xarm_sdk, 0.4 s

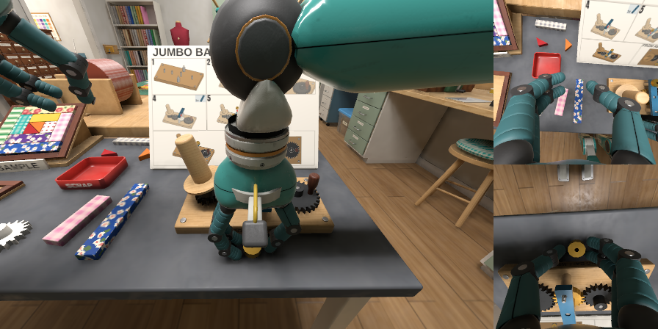R 354 -9 17, 0 0 -100, -1 100 0, 30, tips 0 -24 146, 12 24 147, -12 22 146. L 449 245 204, 59 1 -81, 2 -100 1, 31, tips 0 24 145, 12 -24 147, -12 -24 147. Base. Head 0 32. Camera 197 0 251, 85 0 -53, 0 -100 0
right.set_servo_cartesian([354.2, -8.9, 17.3, -180.0, -0.1, -179.5])
right.set_gripper_position(204)
right.move_thumb(0.0, -24.3, 145.7)
right.move_index(11.5, 24.1, 147.0)
right.move_middle(-11.5, 22.1, 146.5)
left.set_servo_cartesian([448.6, 245.4, 203.7, 179.4, -35.8, 1.7])
left.set_gripper_position(209)
left.move_thumb(0.0, 24.4, 145.4)
left.move_index(11.5, -23.7, 146.7)
left.move_middle(-11.5, -23.7, 146.7)
base.move(0.0, 0.0, 0.0)
head.move(0.1, 32.2)

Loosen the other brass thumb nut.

right.set_servo_cartesian([353.3, -8.9, 26.3, -180.0, -0.1, -180.0])
right.set_gripper_position(217)
right.move_thumb(0.0, -25.1, 145.6)
right.move_index(11.5, 24.4, 147.0)
right.move_middle(-11.5, 23.5, 146.4)
left.set_gripper_position(211)
left.move_thumb(0.0, 24.7, 145.5)
left.move_index(11.5, -24.1, 146.8)
left.move_middle(-11.5, -24.1, 146.8)
base.move(0.0, -0.1, 0.0)
